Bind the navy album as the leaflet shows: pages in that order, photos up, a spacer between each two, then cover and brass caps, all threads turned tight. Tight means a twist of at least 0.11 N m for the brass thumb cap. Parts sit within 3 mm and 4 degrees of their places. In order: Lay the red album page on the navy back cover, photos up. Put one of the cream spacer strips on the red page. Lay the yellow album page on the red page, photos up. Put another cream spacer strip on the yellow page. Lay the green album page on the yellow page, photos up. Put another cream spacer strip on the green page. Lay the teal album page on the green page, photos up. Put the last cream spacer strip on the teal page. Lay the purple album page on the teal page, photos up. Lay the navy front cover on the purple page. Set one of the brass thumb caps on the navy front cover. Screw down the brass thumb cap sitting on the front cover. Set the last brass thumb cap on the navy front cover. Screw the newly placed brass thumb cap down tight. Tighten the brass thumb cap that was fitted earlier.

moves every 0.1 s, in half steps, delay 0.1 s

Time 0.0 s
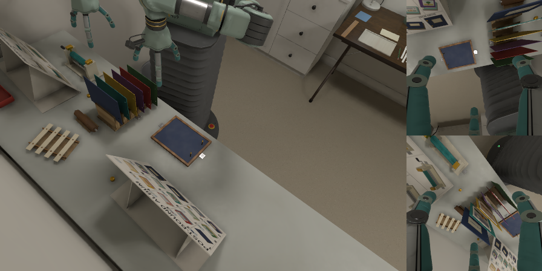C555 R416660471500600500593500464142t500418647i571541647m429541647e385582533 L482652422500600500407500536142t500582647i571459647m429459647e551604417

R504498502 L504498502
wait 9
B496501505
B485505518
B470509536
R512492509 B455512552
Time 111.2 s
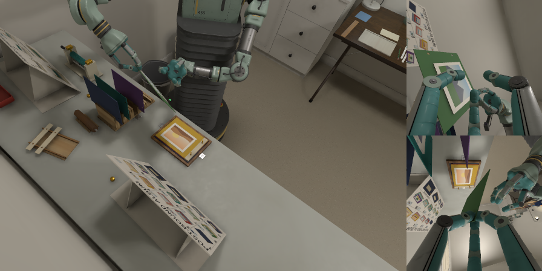C555 R462668435569569476569448550000t500492646i505504646m495504647e401650512 L493682446484443419557428539040t500528647i524486646m476486647e572711491

R558428451521502471500
R553442474517500475500
R544458492511498480500
R528474501507500488500
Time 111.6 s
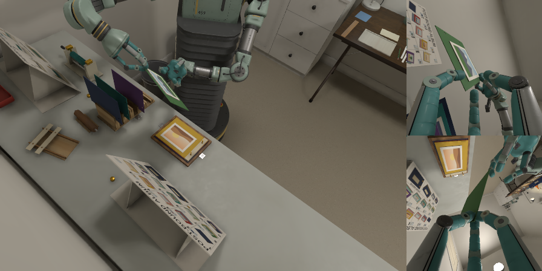C555 R471656425578560483561432541000t500492646i505504646m495504647e409647500 L493682446484443419557428539040t500528647i524486646m476486647e572711491

R516486505
hold
hold
hold
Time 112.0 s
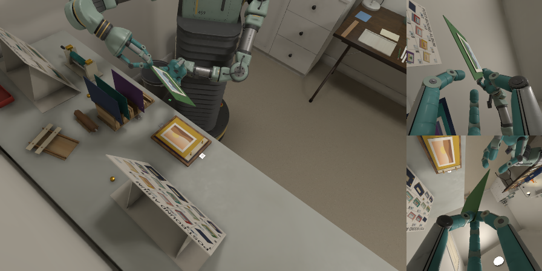C555 R474653425581556485557428539000t500492646i505504646m495504647e411647498 L493682447484443419557428539040t500528647i524486646m476486647e572711491

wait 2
L498496502t500495500i496502500m505503500
L494492500502498504500
L486488495504496506500t500495500
L480482491506494510500t500495500i496502500m505503500
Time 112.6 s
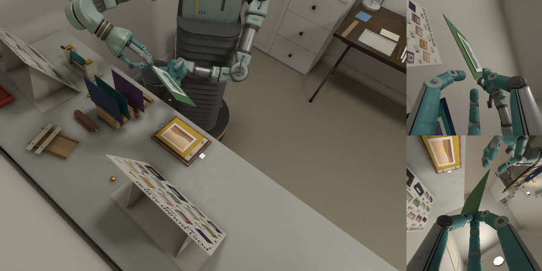C555 R474654425581556485557428539000t500492646i505504646m495504647e411647498 L493682446484443419557428539036t500526647i523487646m478487647e572711491

L479478485506494510500t500495500i496502500m505503500
L481476477506494508500t500495500i496502500m505503500
L487474473t500495500i496502500m505503500
L493476472t500495500i496502500m505503500
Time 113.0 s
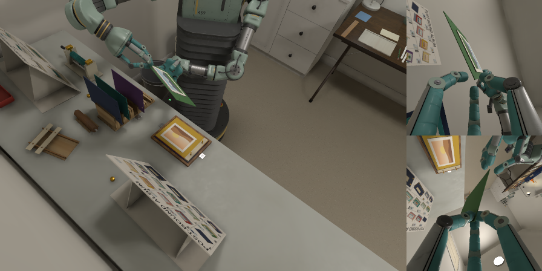C555 R474654425581556485557428539000t500492646i505504646m495504647e411647498 L489679444490445417560430539022t500519647i518490646m484491647e566710492

L497478476t500495500i496502500m505503500
L501484484t500495500i496502500m505503499
L500488492t500495500i496502500m505503499
Lt500495500i496502500m505503500
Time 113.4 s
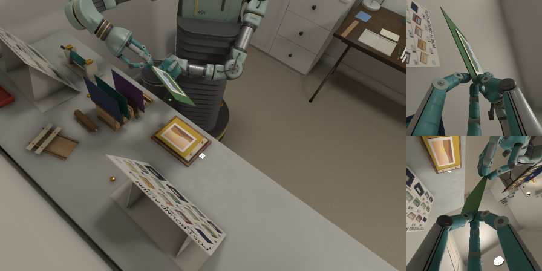C555 R474654425581556485557428539000t500492646i505504646m495504647e411647498 L488676440491446417560430539011t500513647i514492646m490494647e564707490

Lt500499500i496502500m500501500
Lt500501500i496503500m499500500
Li496503500
Li495503500
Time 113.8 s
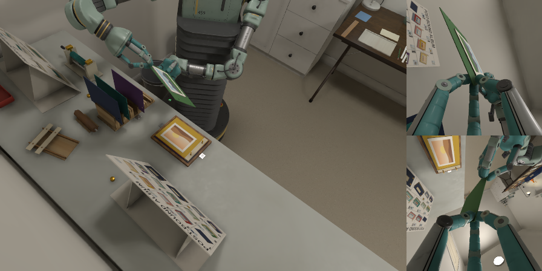C555 R474653425581556485557428539000t500492646i505504646m495504647e411647498 L488676439491446417560430539005t500511647i510494647m492495647e564706490

Li495503500
Lt500493497i493504496m507505496
Lt500483490i482511485m520512486
Lt500474483i472517473m530517475
